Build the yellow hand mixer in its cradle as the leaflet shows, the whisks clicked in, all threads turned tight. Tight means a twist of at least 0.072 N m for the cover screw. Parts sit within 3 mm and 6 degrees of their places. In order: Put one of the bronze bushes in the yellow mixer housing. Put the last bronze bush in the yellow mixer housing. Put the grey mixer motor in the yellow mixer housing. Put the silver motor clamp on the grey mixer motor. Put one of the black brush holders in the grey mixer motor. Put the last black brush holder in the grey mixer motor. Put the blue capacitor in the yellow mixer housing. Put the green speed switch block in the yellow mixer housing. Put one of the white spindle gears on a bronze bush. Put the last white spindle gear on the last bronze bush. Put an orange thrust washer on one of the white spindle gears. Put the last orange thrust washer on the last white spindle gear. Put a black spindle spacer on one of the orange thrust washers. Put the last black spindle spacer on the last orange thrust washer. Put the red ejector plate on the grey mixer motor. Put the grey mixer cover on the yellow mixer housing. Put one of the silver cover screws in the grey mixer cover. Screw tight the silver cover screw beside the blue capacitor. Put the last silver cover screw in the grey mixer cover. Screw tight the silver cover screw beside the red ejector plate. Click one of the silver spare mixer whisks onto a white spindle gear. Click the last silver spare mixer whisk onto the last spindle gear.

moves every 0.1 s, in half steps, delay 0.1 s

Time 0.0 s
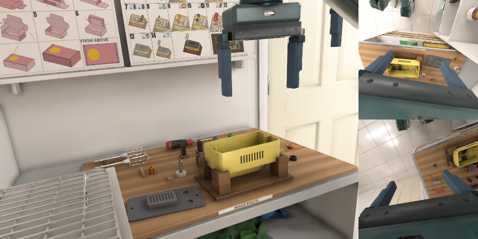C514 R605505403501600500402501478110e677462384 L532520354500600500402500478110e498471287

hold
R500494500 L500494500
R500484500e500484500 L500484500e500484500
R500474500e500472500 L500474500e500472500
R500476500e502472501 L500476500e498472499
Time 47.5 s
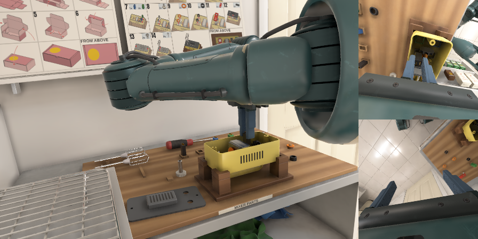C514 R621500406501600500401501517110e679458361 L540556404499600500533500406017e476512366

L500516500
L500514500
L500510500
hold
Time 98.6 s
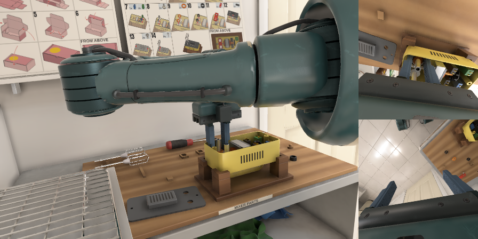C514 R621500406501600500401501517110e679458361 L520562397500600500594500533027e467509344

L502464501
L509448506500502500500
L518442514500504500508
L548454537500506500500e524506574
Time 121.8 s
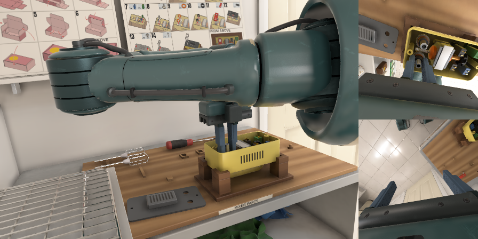C514 R621500406501600500401501517110e679458361 L524561387500600500594500533017e466507338

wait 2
L500502500
L500500500500500500510
L500500500500500500505
hold
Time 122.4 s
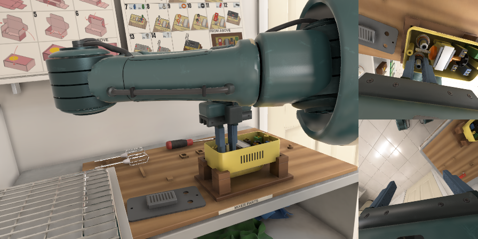C514 R621500406501600500401501517110e679458361 L524561387500600500594500533022e466507338

hold
hold
hold
L500480500
L501460503
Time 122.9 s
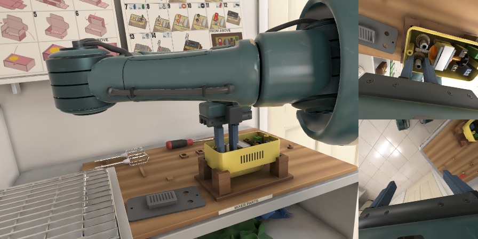C514 R621500406501600500401501517110e679458361 L524561387500600500594500533022e466507338

L507448516500508500500
L515448537502520501515
L531458571502536501500e523516592
L545474602504548502500e537516615
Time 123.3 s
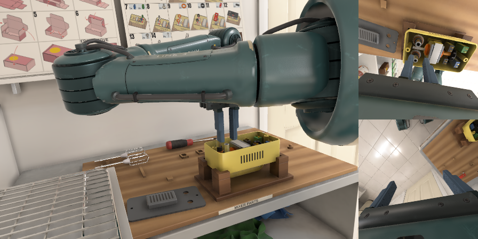C514 R621500406501600500401501517110e679458361 L525551391500600501596500527023e467508344

L553488619506554500500e550516616
L554496621506556500500e558514606
L553502623506558500500e566510598
L553508623507558499500
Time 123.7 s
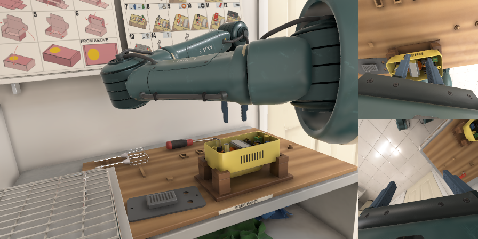C514 R621500406501600500401501517110e679458361 L536547415500600504599500488037e477512368

L553514623507556499500
L553520623507556499500
L554526621506558496500
L553534619506556496500
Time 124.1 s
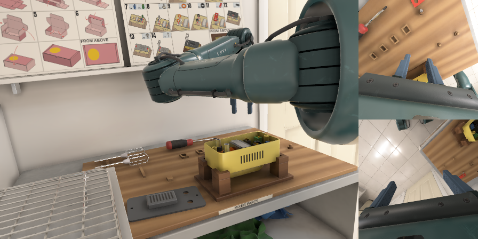C514 R621500406501600500401501517110e679458361 L547549442504600507585500448037e493513386

L549544613506554496500
L546550605506552496500
L537560589506550496500
L531572573506546496500
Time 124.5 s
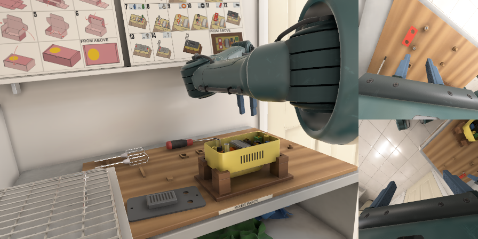C514 R621500406501600500401501517110e679458361 L559558466509599506558499418037e515515399

L519570549505538498500
L509558525503526497500
L500536511503514499500
hold
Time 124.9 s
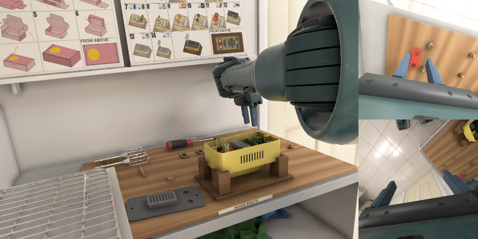C514 R621500406501600500401501517110e679458361 L564571476513599504532500405037e532518403

hold
L500512500
L500524500
L500530500
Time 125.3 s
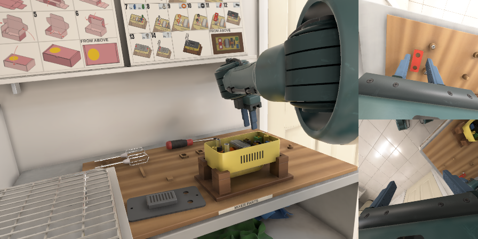C514 R621500406501600500401501517110e679458361 L564573477513599505530501405037e532519403

L500530500
L500526500
L500524500
L500514500
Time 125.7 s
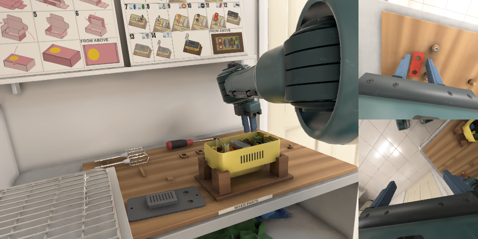C514 R621500406501600500401501517110e679458361 L564580477514599505530501405037e533521402

hold
hold
L499500502500500500462
hold
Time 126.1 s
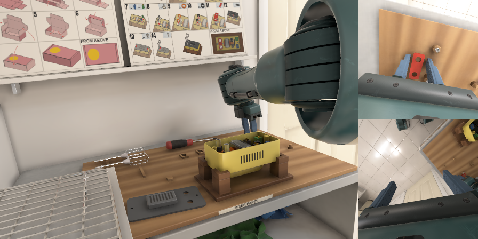C514 R621500406501600500401501517110e679458361 L564582477513599505530501405037e534522402

hold
hold
hold
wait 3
L498484499
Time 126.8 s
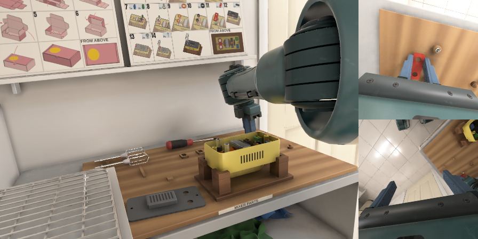C514 R621500406501600500401501517110e679458361 L564582477513599505530501405025e534522402

L499468497500496500500
L495448491500484500500
L490434481500470500500
L477428462500460500500
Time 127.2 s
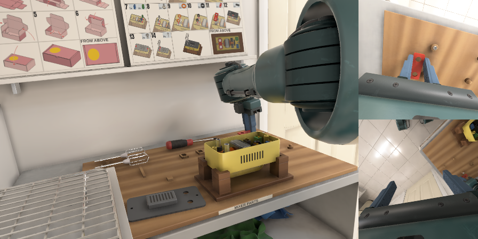C514 R621500406501600500401501517110e679458361 L563575476513599506535501406025e530520402

L469430444498456499500
L459436425499452497500
L453444409498448499500
L446456400498446499500
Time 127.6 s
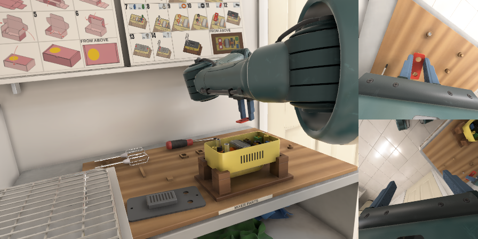C514 R621500406501600500401501517110e679458361 L557560465511599511563501423025e510516396

L444464395498444499500
L444472393498444499500
L444478393497446501500
L442484394496446498500
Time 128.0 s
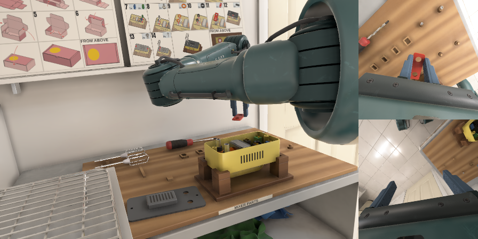C514 R621500406501600500401501517110e679458361 L545552442506599515589501455025e489515382

L441490391496444498500
L441494391498444499500
L441498390497444501500
L447504398497450501500
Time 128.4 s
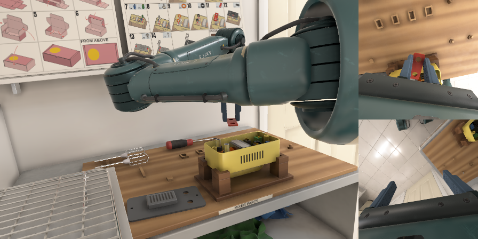C514 R621500406501600500401501517110e679458361 L532549419501599516600500495025e475512364

L450508410498454499500
L463512431498464499500
L477516456498476499500
L488514478498486499500
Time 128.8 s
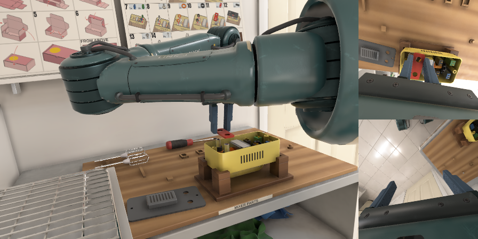C514 R621500406501600500401501517110e679458361 L522551400496599515596500528025e467508344

hold
hold
L500508500
L500516500
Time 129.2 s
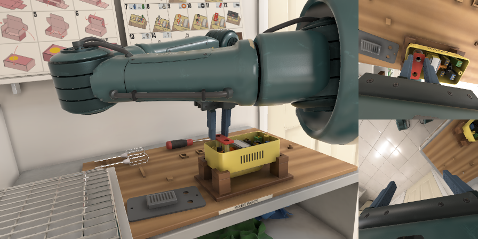C514 R621500406501600500401501517110e679458361 L520552397495599514594500534025e466507340

L498512499
hold
hold
hold
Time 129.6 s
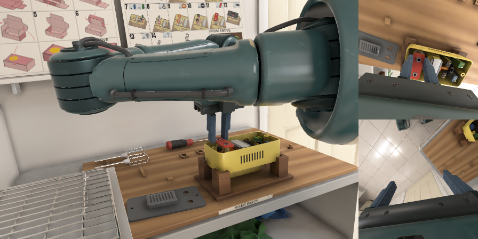C514 R621500406501600500401501517110e679458361 L520555397495599514594500534025e466507339

L500510500
L500520500
L500522500
L500518500
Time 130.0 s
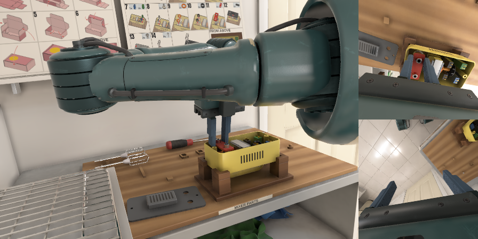C514 R621500406501600500401501517110e679458361 L520557397495599514594500534025e466507339

hold
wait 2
L500502500
L500500500500500500510
L500500500500500500505
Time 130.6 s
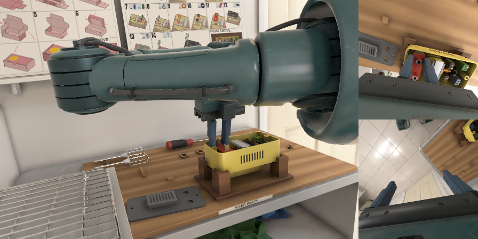C514 R621500406501600500401501517110e679458361 L520558397495599514594500534025e466507339

hold
hold
hold
hold
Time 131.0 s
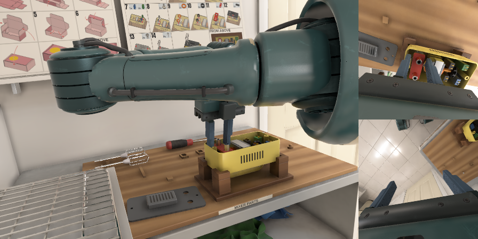C514 R621500406501600500401501517110e679458361 L520558396495599514594500534035e466507339

hold
hold
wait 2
L500484500
L496468498500496500500
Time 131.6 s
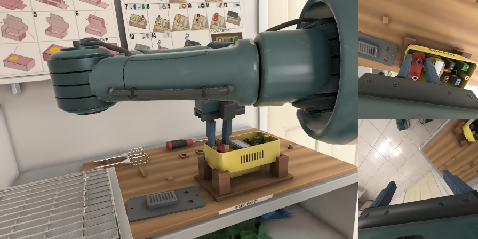C514 R621500406501600500401501517110e679458361 L520558397495599514594500534030e466507339

L479454487498474499500
L456450476494452498526
L430464460493434497500e492490434
L413486449493426495500e497486406
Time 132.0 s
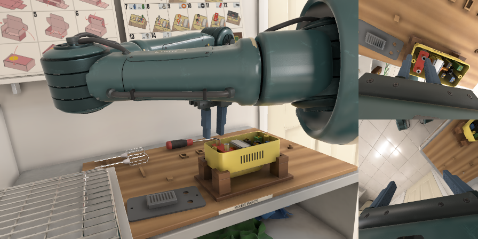C514 R621500406501600500401501517110e679458361 L515549394494599512586500551031e466505335

L403510445494420493500e503484391
L407532447496422494500
L418554453496422494500
L432570461496424494500
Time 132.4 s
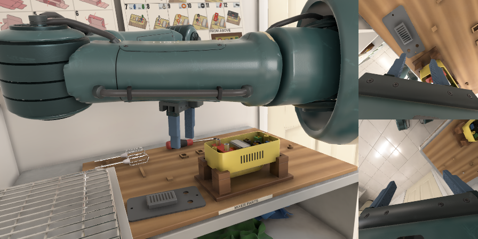C514 R621500406501600500401501517110e679458361 L496551383494600504544499590056e466502313

L451578471499430493500
L472576484500440496500e504498484
L486560492502456496500e502504496
L496540498501472498500e498504499
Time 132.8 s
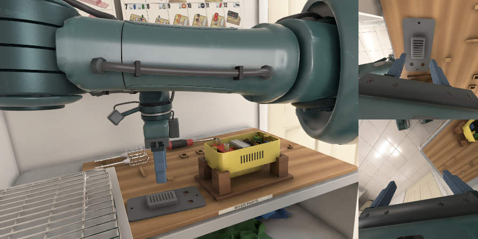C514 R621500406501600500401501517110e679458361 L485567376499600500493500600056e469499304

L501520498500486500500
L502506501500496500500
hold
hold
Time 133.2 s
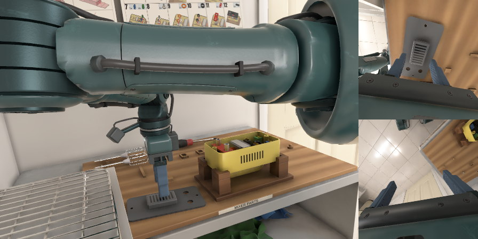C514 R621500406501600500401501517110e679458361 L485573376500600500479500598056e469500304

L500510500
L500522500
L500528500
L500528500
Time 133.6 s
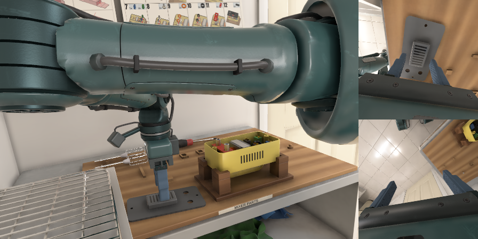C514 R621500406501600500401501517110e679458361 L485576376500600500479500598056e468500305

L498526499
L500522500
L500514500
hold
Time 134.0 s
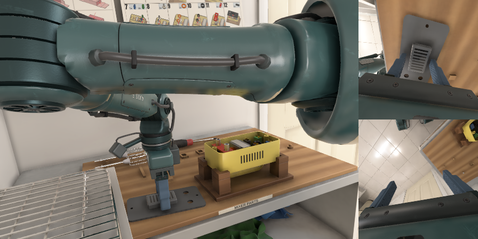C514 R621500406501600500401501517110e679458361 L485581376500600500480500598056e468500307

hold
L500498500500500500460
L500500500500500500460
L500500500500500500460
L500500500500500500460
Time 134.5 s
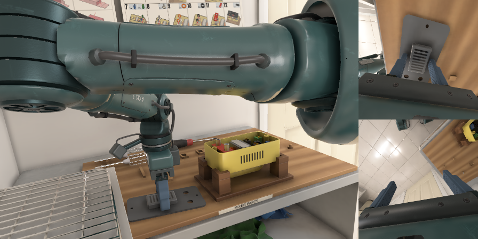C514 R621500406501600500401501517110e679458361 L485581376500600500480500598046e468500307

L500500500500500500490
L500500500500500500490
L500500500500500500490
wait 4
L500486500500502500500
L502470501500510500500
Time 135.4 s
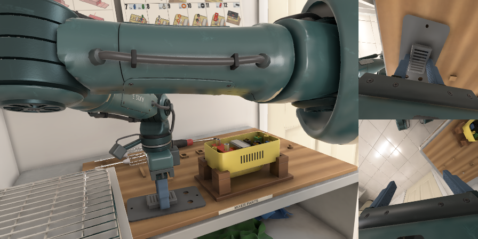C514 R621500406501600500401501517110e679458361 L485581376500600500479500598039e468500307

L504456502500530500500
L506448502500552500500e504502491
L513440505500572500500e502506494
L522434509500584500500e499506502
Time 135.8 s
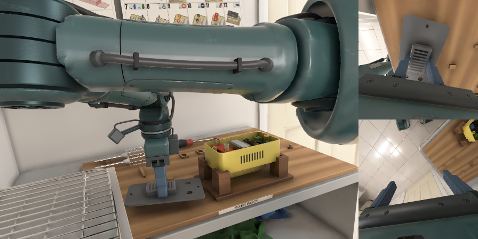C514 R621500406501600500401501517110e679458361 L485573376500600500501500600039e469499305

L533434514500588500500e496508516
L543438517500590500500e492508525
L550448520498590499500e489510539
L556456523498588499500e488512551
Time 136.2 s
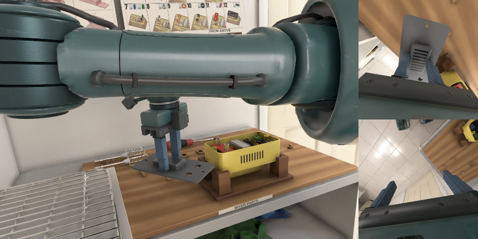C514 R621500406501600500401501517110e679458361 L492558379499600501562500579039e468501307

L559462524500588500500e488518560
L563466526500590500500
L567474527500590500500
L569482528500588500500
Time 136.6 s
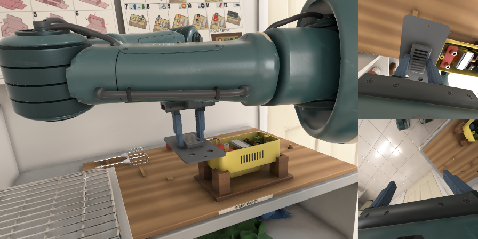C514 R621499406501600500401501517110e679458361 L504550384499600500597501523039e465504320

L568486530501588498500
L570490529499588497500
L572498530500590500500
L570504529500588500500
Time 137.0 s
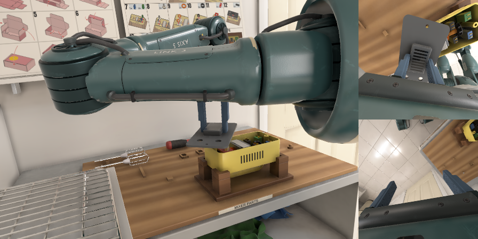C514 R621500406501600500401501517110e679458361 L519546390500600500591500458039e466506339

L562510528500582500500
L553518524501574498500
L537522515501556498500
L520520508500536500500
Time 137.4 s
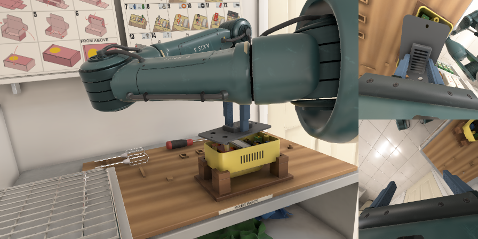C514 R621500406501600500401501517110e679458361 L533549396500600500549500413039e471510356

L507512503500518500500
L502504501
hold
hold
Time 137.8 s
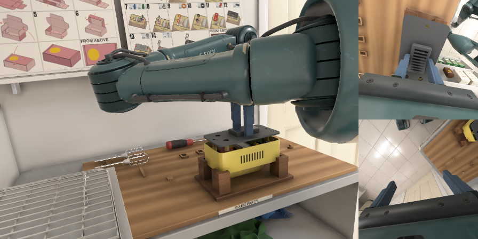C514 R621500406501600500401501517110e679458361 L536551397500600500533501406039e472511359

L500508500
L500514500
L501512498
hold
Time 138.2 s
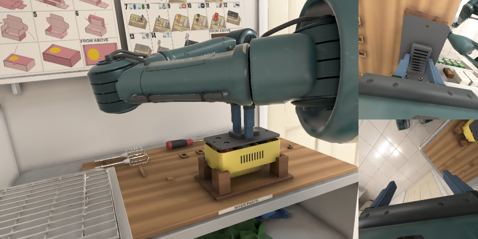C514 R621500406501600500401501517110e679458361 L536553397500600500533500406039e472511359

L500500500
hold
L499500502
L500508500
L500514500
L500510500
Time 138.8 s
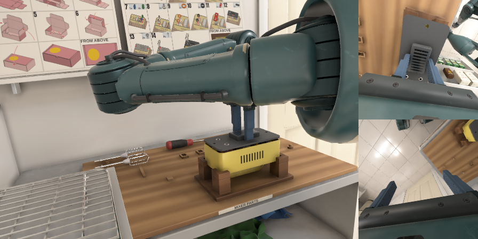C514 R621500406501600500401501517110e679458361 L536554397500600500533500406039e472512358

hold
hold
L500502500
L500500500500500500511
hold
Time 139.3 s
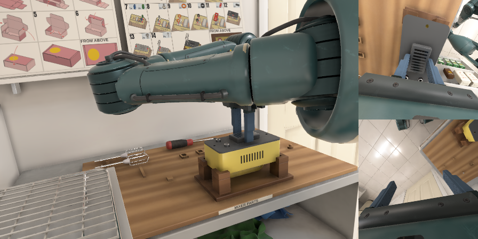C514 R621500406501600500401501517110e679458361 L536555397500600500533500406039e472512358

hold
hold
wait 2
L500482500500498500500
L503464508500490500464
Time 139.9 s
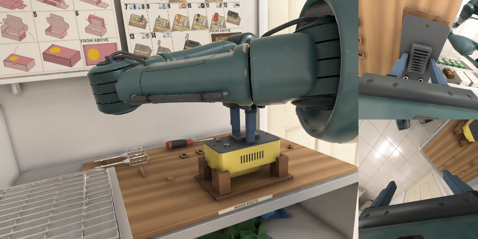C514 R621500406501600500401501517110e679458361 L536555397500600500533500406050e472512358

L521464539500466500500
L537476569500440500500e541500573
L548486593500422500500e556500585
L553492604500414500500
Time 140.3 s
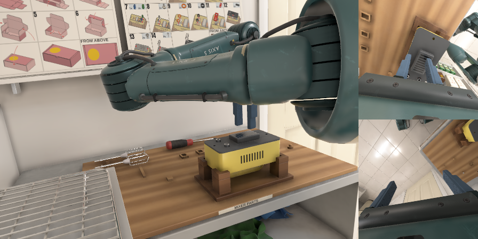C514 R621500406501600500401501517110e679458361 L540548405500600501556501417030e477512367

L556500607500412500500
L557506610502410501500
L557512610502410501500
L556516607502412501500
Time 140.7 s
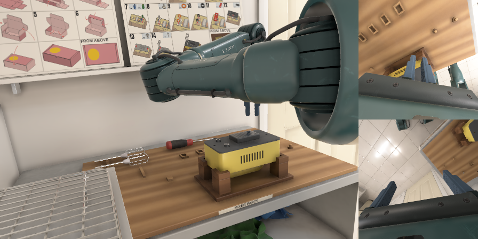C514 R621500406501600500401501517110e679458361 L551548428500600500595500468014e492513385

L554520606502412501500
L555526604502412501500
L552536601502412501500
L549544598503414499500
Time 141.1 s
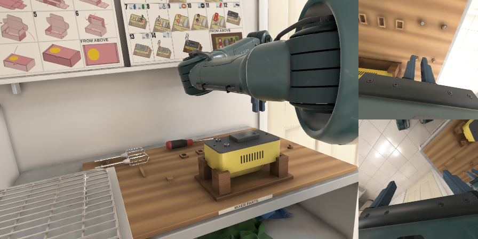C514 R621500406501600500401501517110e679458361 L563552451499600500594501533014e513513398

L541554584503420499500
L535564568502426501500
L520560545502442501500
L511548522502462501500
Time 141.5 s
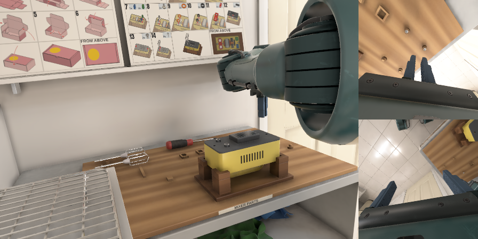C514 R621500406501600500401501517110e679458361 L573562469499600500558501581014e537514404

L501528509502480501500
hold
L499502502
hold
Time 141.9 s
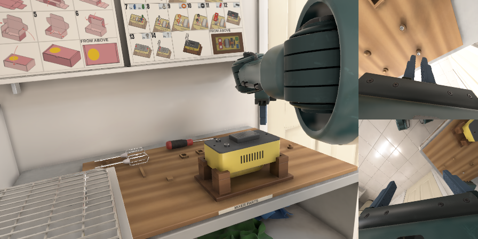C514 R621500406501600500401501517110e679458361 L574569472499600500542500591014e543516404

hold
hold
L500510500
L500522500
L500530500
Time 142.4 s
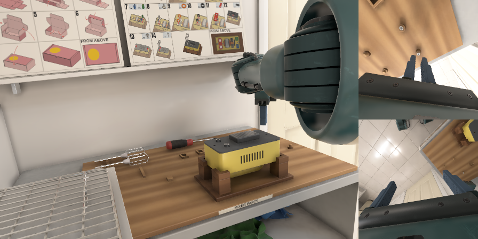C514 R621500406501600500401501517110e679458361 L574570472499600501543500590014e543516404

L500530500
L502528501
L500524500
L500514500
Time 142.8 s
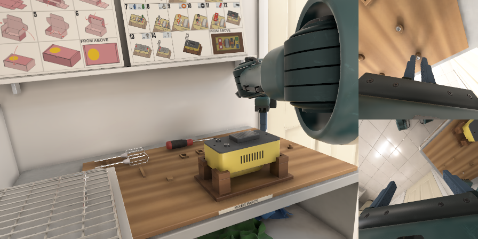C514 R621500406501600500401501517110e679458361 L574576472499600500543500590014e544519403

hold
L500500500
L500500500500500500486
hold
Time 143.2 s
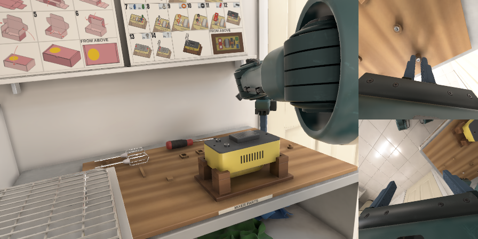C514 R621500406501600500401501517110e679458361 L574578472499600500543500590013e544520403

hold
hold
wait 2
L500486500
L500470500
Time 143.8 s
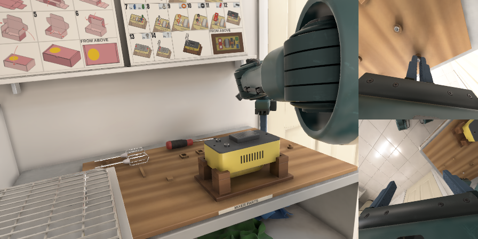C514 R621500406501600500401501517110e679458361 L574578472499600500543500590007e544520403

L498456499500502500500
L499450493500508500500
L495436476501516498500
L486428455500524500500
